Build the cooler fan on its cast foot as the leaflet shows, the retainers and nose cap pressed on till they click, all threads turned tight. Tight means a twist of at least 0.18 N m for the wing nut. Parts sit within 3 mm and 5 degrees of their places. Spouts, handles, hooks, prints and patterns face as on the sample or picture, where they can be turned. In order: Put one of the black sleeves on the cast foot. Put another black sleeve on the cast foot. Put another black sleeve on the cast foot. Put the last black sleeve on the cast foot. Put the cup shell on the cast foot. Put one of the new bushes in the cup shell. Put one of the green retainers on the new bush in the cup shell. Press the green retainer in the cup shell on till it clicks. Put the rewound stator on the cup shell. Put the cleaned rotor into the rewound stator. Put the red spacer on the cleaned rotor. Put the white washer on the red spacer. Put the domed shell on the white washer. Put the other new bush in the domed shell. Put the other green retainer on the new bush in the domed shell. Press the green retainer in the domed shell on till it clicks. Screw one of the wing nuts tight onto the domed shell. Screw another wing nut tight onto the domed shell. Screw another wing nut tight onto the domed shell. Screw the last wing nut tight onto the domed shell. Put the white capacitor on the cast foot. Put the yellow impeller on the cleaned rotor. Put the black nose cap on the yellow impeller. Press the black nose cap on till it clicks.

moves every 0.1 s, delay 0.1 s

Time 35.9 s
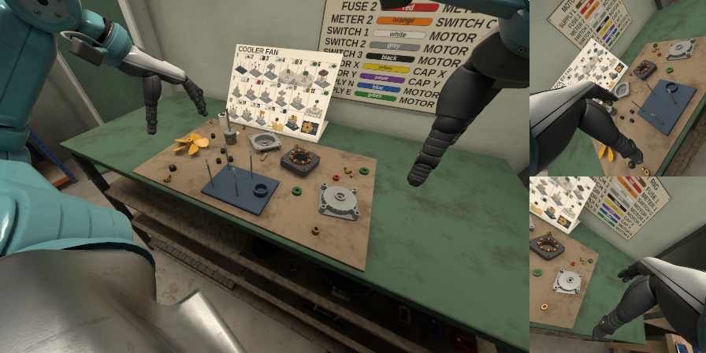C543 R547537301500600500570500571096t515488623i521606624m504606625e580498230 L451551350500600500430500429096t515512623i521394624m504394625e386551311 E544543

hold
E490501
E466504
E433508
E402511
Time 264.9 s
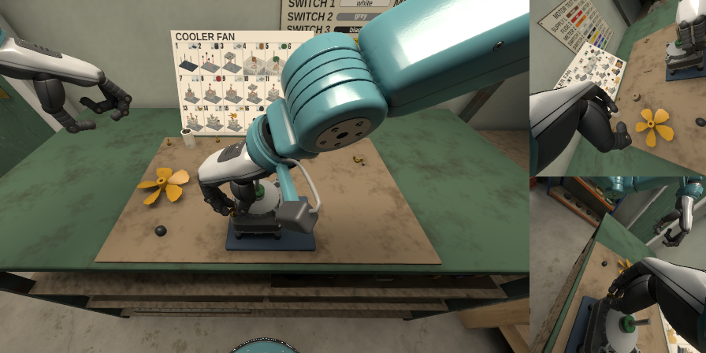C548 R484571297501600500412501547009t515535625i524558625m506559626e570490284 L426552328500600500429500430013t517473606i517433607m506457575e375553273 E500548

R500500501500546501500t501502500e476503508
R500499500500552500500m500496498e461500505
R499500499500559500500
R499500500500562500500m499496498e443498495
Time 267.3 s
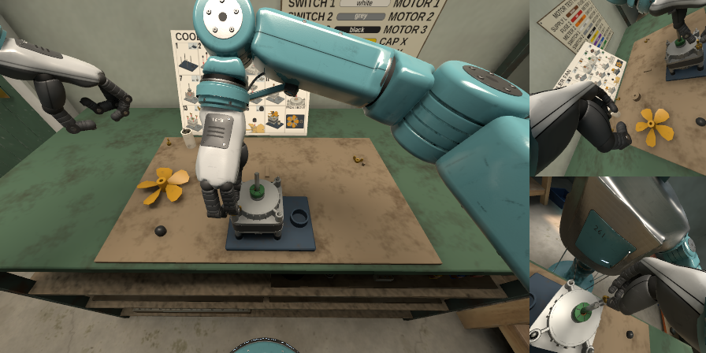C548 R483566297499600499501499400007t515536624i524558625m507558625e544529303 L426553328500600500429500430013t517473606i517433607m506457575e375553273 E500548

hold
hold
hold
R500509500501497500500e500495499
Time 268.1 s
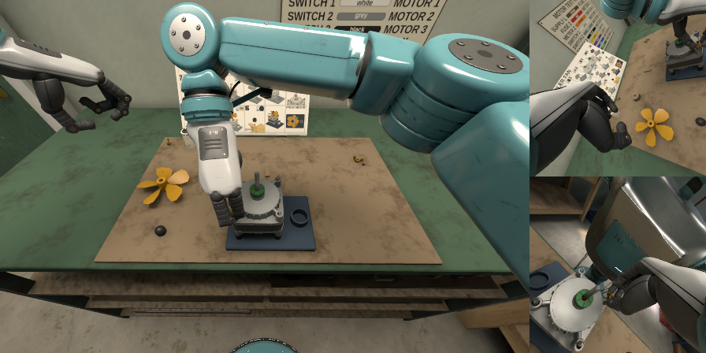C548 R483570297500600500495500400008t515535624i524558625m507558625e551528304 L426552328500600500429500430013t517473606i517433607m506457575e375553273 E500548

R501500500500563500500e560488496
R501500500500564500500m499498500
R501499500500563501500t500501500e550469483
R501499500500558501500e536459478
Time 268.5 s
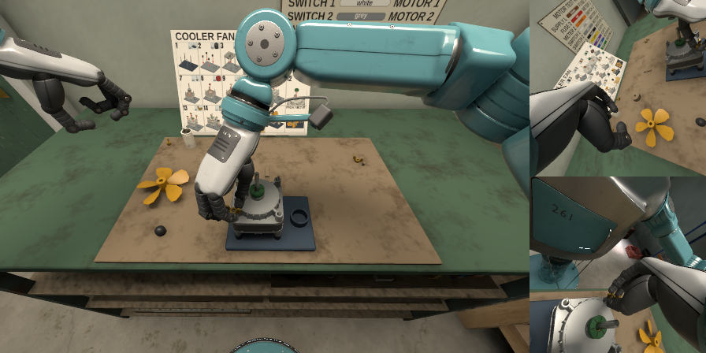C548 R484571297501600501419501441009t515535624i524558625m507560626e573520300 L426552328500600500429500430013t517473606i517433607m506457575e375553273 E500548

R500499500500552501500
R500500500500546501500m500496499e502442469
R500500500500539501500
R500500500500534501500e475440460
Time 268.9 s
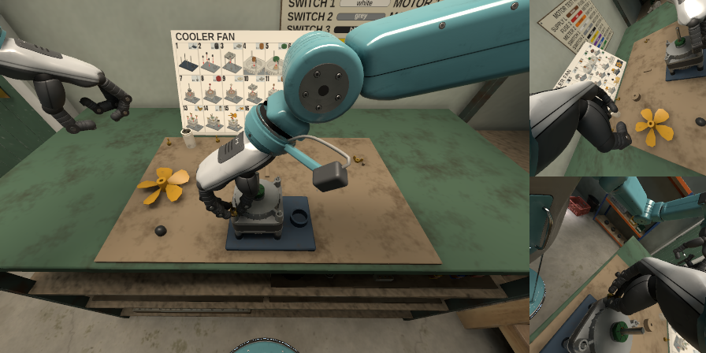C548 R484570297500600500400500508009t515535624i524558625m506559626e575498288 L426552328500600500429500430013t517473606i517433607m506457575e375553273 E500548

R500500500500532500500t500502500
R501500500500532500500m500497499e464455458
R501500500499532500500e475477475
R501500500499532501500m500496498e487495494
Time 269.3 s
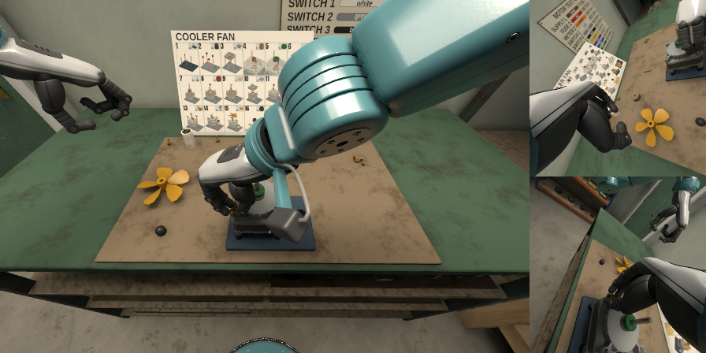C548 R484571297501600501414500551008t515535625i524558625m507559626e562480274 L426553328500600500429500430013t517473606i517433607m506457575e375553273 E500548

R500500500500533500500t501502499e491504506
R499500500500539500500e485510514
R499500500500551500500m499496498e474517522
R499500500500559501500e464526528
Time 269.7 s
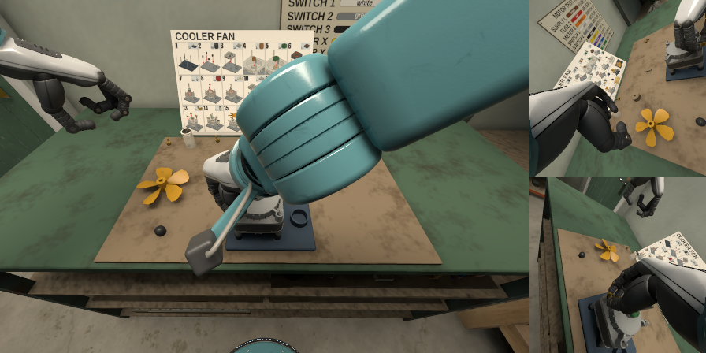C548 R484571297500600500451500587008t515535624i524558625m507558625e556484278 L426552328500600500429500430013t517473606i517433607m506457575e375553273 E500548

R500500500500563500500e458536532
R500495499500537499500e479544536
R500487499500490499500t501503500e519538532
R502486500500454500500t500502500
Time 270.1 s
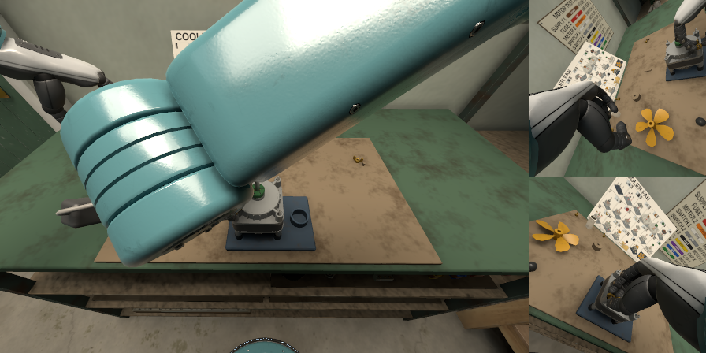C548 R483569296500600500511500599007t516536624i524558625m506558625e550499292 L426553328500600500429500430013t517473606i517433607m506457575e375553273 E500548

R502491500500440500500t500499500
R501498500500439500500m500502501
R500500501500442500500e551531507
R501501500500445501500m501503501
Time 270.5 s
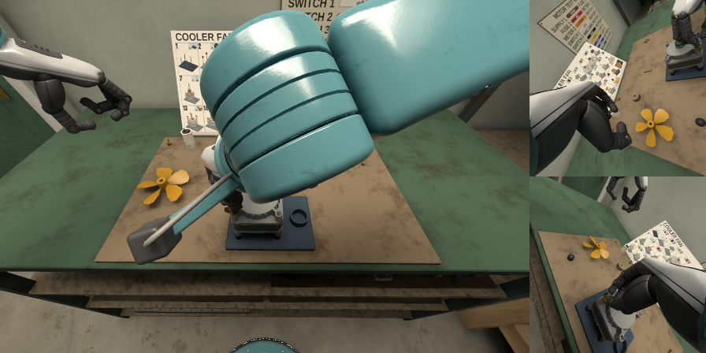C548 R484566297501600500435500576006t516536624i524558625m506556624e573511297 L426553328500600500429500430013t517473606i517433607m506457575e375553273 E500548

R500500500500448501500
R500500501500450500500
R499500502500450500500e500539511
R499500501500449500500
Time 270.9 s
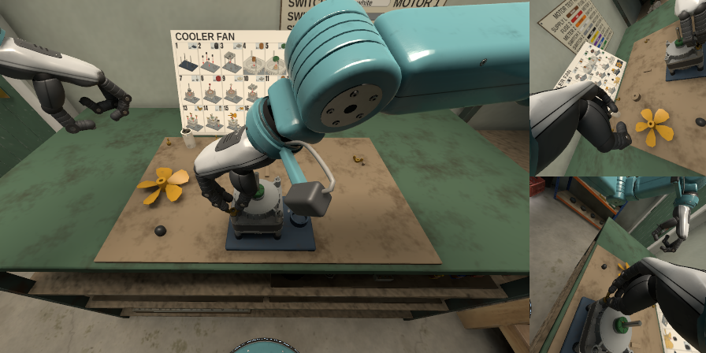C548 R484566297500600500401500513007t516536624i524558625m507558625e579525300 L426552328500600500429500430013t517473606i517433607m506457575e375553273 E500548

R500501500500446500500
R500501500500442500500
R499500500500439500500
R499500500500438500500e446508506
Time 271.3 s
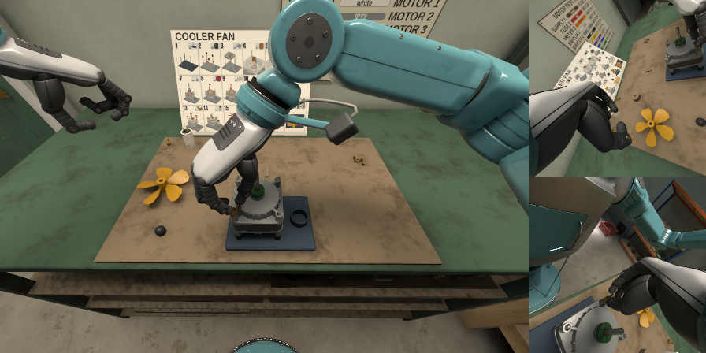C548 R484566297500600500421500439007t516536624i524558625m507558625e566537305 L426552328500600500429500430013t517473606i517433607m506457575e375553273 E500548

R499500500501437500500e443496501
R500500500501437500500e445477496
R500500500501447499500e454467492
R500500500501470499500
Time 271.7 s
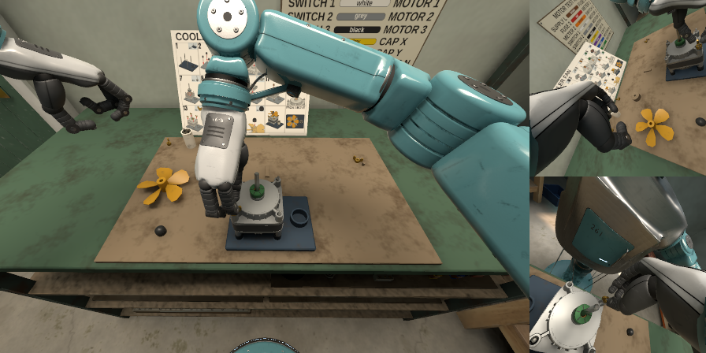C548 R484566297499600499497499400007t516536624i524558625m507558625e545530304 L426552328500600500429500430013t517473606i517433607m506457575e375553273 E500548

hold
hold
hold
R499509501501497500500e499496499
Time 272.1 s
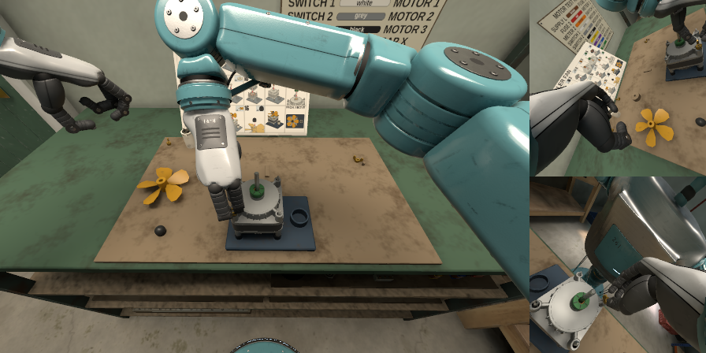C548 R484566297500600499513499401007t516536624i524558625m507558625e543529303 L426552328500600500429500430013t517473606i517433607m506457575e375553273 E500548

R500516501500499500500e502495499
R500513500500521500500
R501505500500546500500
R501501500500560500500
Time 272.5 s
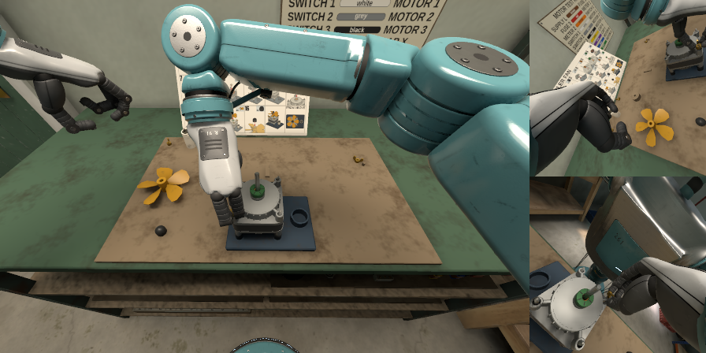C548 R484571297500600500495500400008t515536624i524558625m507558625e551528304 L426553328500600500429500430013t517473606i517433607m506457575e375553273 E500548

R501500501500563500500e560490497
R500500501500564500500t500501500m499498500
R501500500500563501500e549470484
R501499500500558501500m499497499
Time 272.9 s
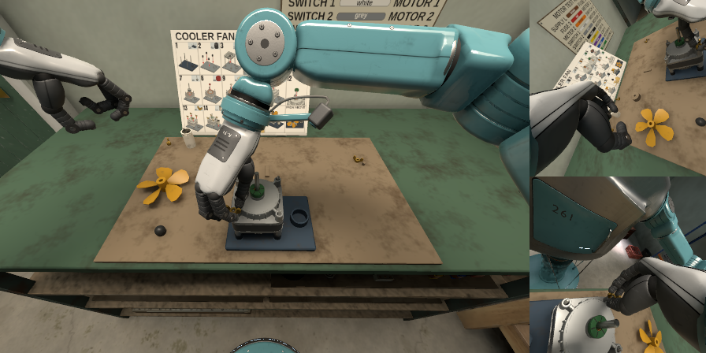C548 R484570297501600501420501441009t515535624i524558625m507560626e573521301 L426552328500600500429500430013t517473606i517433607m506457575e375553273 E500548

R500499500500552501500e518448474
R500500500500546501500m500496499
R500499500500540501500m500496499
R500500500500535501500e479443463
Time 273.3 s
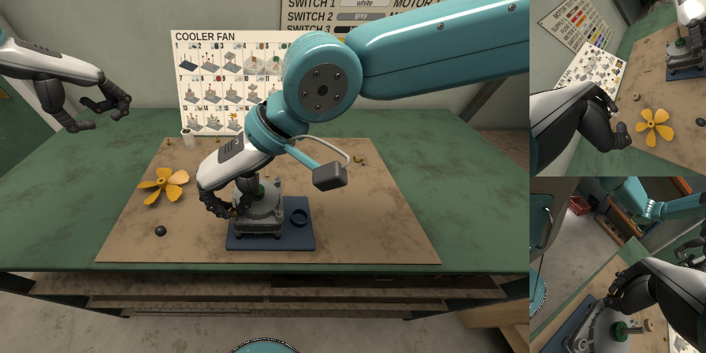C548 R484571297501600500400501508009t515535624i524558625m506559626e575499290 L426553328500600500429500430013t517473606i517433607m506457575e375553273 E500548

R500500500500533501500
R501500500500533500500t500502500m499496498e471461466
R501500500499534500500e481484486
R500500500500536500500e488501504
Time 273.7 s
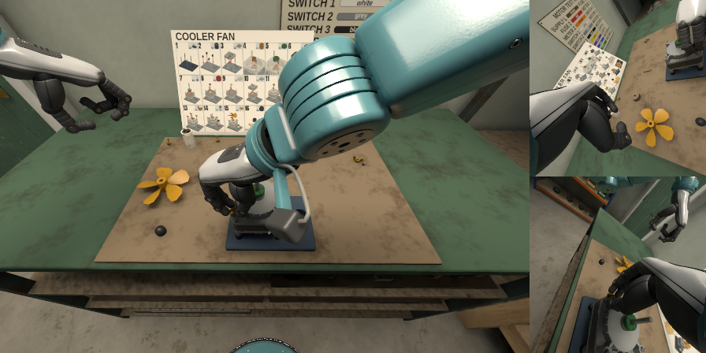C548 R484571297501600500415500552008t515535625i524558625m506559626e565483277 L426552328500600500429500430013t517473606i517433607m506457575e375553273 E500548

R500500500500538500500e486509512
R499500500500547500500e477515519
R499500501500557501500m501496499e464520522
R500499500501562501500t500502499e452518515
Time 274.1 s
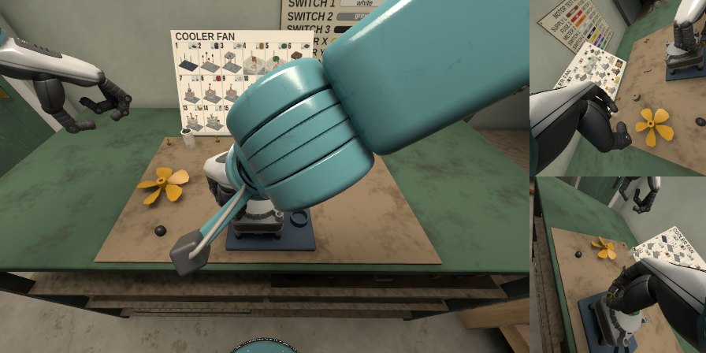C548 R483571297500600500460500592008t515535625i524558625m506558625e555489284 L426552328500600500429500430013t517473606i517433607m506457575e375553273 E500548

R500498500501555500500t500503499e456520513
R500491499500514499500m500497498
R501485500499469499500
R502488500500444500500t500501500m499497498
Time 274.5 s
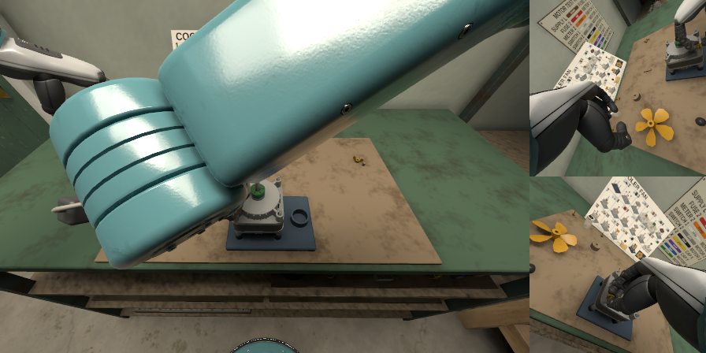C548 R483568297500600500503500600006t515537624i524558625m507557625e552494289 L426553328500600500429500430013t517473606i517433607m506457575e375553273 E500548

R502495500500439500500t500499500m499501500e561523513
R500500500500442500500m500503501e554528511
R500500500500446500500
R501500500500449501500
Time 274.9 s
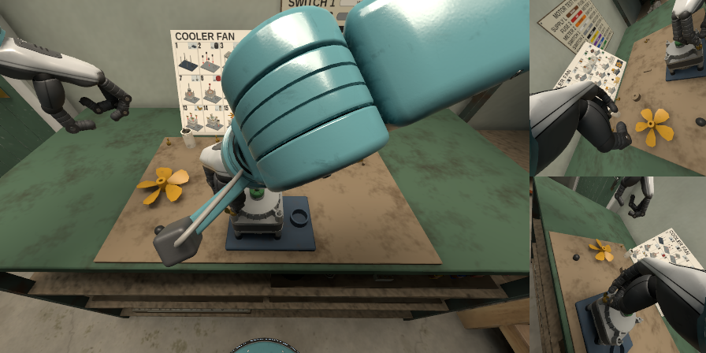C548 R484566296501600500428500570006t515536624i524558625m506557624e574505294 L426552328500600500429500430013t517473606i517433607m506457575e375553273 E500548

R501500501500452501500
R500501502500454500500
R499500501500453500500
R500500500500451500500
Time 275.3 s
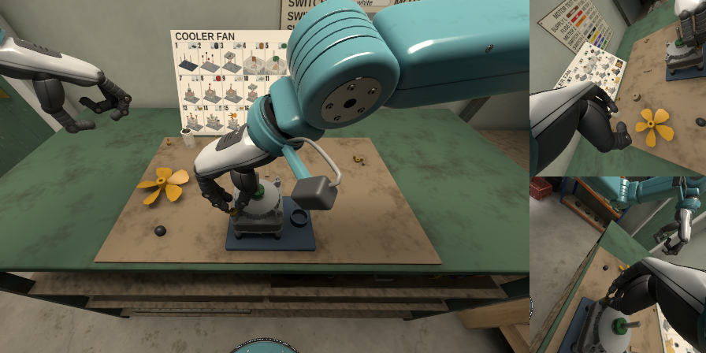C548 R484566297500600500400500509007t515536624i524558625m507558625e580520298 L426552328500600500429500430013t517473606i517433607m506457575e375553273 E500548

R500500500500447500500
R500501501501443500500e464528514
R499501500501439500500
R499500500500437500500e445511507
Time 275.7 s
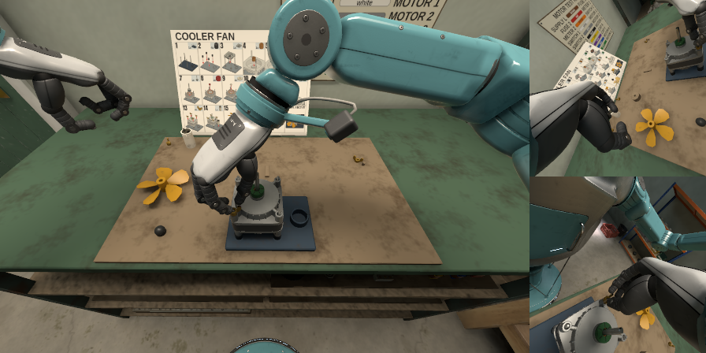C548 R484566297500600500422500438007t515536624i524558625m507558625e566533304 L426552328500600500429500430013t517473606i517433607m506457575e375553273 E500548

R499500500500437500500
R499500500501437500500e442488496
R500501499501449499500e456477492
R500500500501472499500
